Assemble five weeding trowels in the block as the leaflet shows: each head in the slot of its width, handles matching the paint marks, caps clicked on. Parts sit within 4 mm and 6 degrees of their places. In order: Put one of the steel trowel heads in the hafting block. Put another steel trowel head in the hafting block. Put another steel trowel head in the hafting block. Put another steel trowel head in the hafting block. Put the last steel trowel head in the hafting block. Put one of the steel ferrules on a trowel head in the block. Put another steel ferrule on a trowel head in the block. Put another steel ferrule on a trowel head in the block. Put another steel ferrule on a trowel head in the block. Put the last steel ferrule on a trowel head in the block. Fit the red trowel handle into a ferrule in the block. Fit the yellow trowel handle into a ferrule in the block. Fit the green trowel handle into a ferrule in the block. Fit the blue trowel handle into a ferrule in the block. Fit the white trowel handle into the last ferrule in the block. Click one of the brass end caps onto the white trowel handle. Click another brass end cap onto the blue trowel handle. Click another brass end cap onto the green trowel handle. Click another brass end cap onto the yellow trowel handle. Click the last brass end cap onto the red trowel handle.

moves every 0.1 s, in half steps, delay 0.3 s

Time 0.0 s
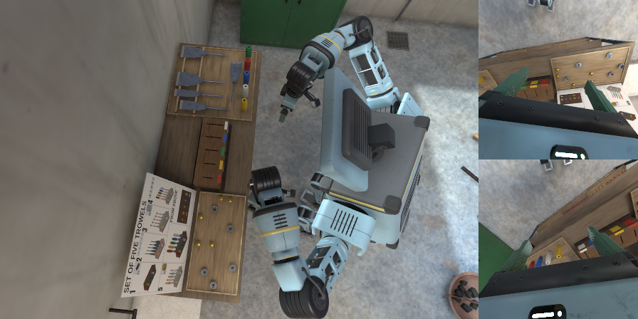C572 R550745388500600500452500412110e605703440 L519741302499600501453500412110e541694228

hold
R501492499e486520506 L500492500e510486501
R501476499e468542510 L503476500e523460502
R500462500501500501500e459544508 L503460500501500501500e530440504
R500454500e465532499 L500454500e527434504
R500460500500500500500e470522493 L500460500e520438508
R499474501e479518493 L500474500e513448507
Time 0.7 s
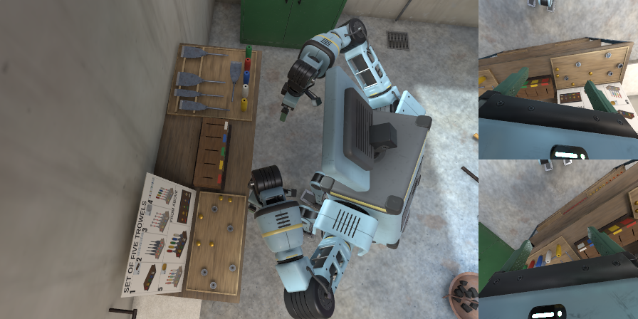C572 R550741388499600500452500412110e602708441 L519737302499600501453500412110e544690228

R497494500499500499500e487516496 L497492500499500499500e504472507
hold
L499502501
hold
